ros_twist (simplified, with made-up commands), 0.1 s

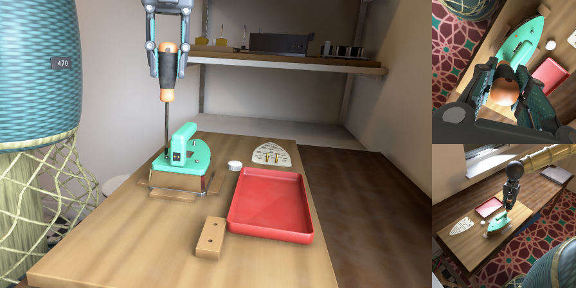R 547 -114 243, -1 0 -100, 89 46 0, 31. Camera 798 -593 280, -29 90 -31, 94 32 5

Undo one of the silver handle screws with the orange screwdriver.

twist: {linear: {x: -0.004, y: -0.003, z: 0.001}, angular: {x: 0.01, y: 0.02, z: -1.99}}
gripper: {position: 0.021}
